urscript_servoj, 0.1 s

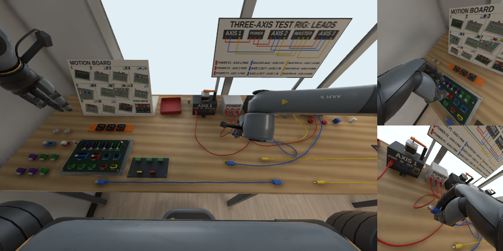R joints 97 86 -105 135 -129 70 -75, 448 -213 100, 6 1 -100, 91 -41 5, 6, tips 16 35 124, 24 58 124, 6 58 125, -14 42 56. L joints 117 121 -102 117 -95 93 -97, 421 401 284, -1 -25 -97, -41 -88 23, 20, tips 16 -28 124, 25 -65 124, 6 -65 124, -13 -41 66. Torso joints 650. Base. Camera 125 1 558, 62 0 -78, 1 -100 0
servoj([1.6938, 1.5051, -1.8290, 2.3632, -2.2587, 1.2249, -1.3005]) # right
rq_move(238) # right
set_thumb([0.016, 0.035, 0.124]) # right
set_index([0.024, 0.058, 0.124]) # right
set_middle([0.006, 0.058, 0.125]) # right
set_ring([-0.014, 0.042, 0.056]) # right
servoj([2.0418, 2.1129, -1.7733, 2.0470, -1.6549, 1.6273, -1.7012]) # left
rq_move(203) # left
set_thumb([0.016, -0.028, 0.124]) # left
set_index([0.025, -0.065, 0.124]) # left
set_middle([0.006, -0.065, 0.124]) # left
set_ring([-0.013, -0.041, 0.066]) # left
set_torso([0.650])
set_base([0.000, 0.000, 0.0000])

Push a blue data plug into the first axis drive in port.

servoj([1.6750, 1.2723, -1.7598, 2.2135, -2.1510, 1.4401, -1.0641]) # right
rq_move(255) # right
set_thumb([0.020, 0.065, 0.111]) # right
set_index([0.023, 0.045, 0.119]) # right
set_middle([0.006, 0.042, 0.117]) # right
set_ring([-0.013, 0.042, 0.056]) # right
servoj([2.0415, 2.1134, -1.7739, 2.0457, -1.6539, 1.6263, -1.7029]) # left
set_base([0.000, 0.000, -0.0001])
